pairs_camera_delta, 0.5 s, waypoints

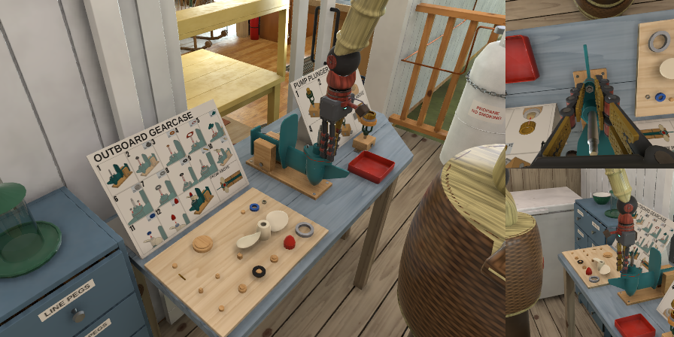R 230 -51 1077, 1 81 59, -72 41 -56, 18. Base. Camera 764, 0 -80 -60

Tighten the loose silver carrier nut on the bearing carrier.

position x=+2 y=-7 z=-7 rotation rx=-0.2 ry=-36.3 rz=-26.4 | base forward=+0 left=+0 turn_left=+0.0
